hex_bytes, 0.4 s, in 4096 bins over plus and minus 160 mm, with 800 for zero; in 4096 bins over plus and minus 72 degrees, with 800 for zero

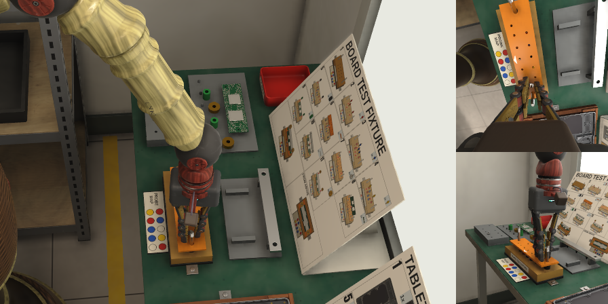R 15 1316 787, -1 100 0, 100 1 -3, 14. Camera 1386, 5 80 60, 100 -7 0

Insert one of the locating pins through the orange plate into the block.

7FA8067B1800800800E51
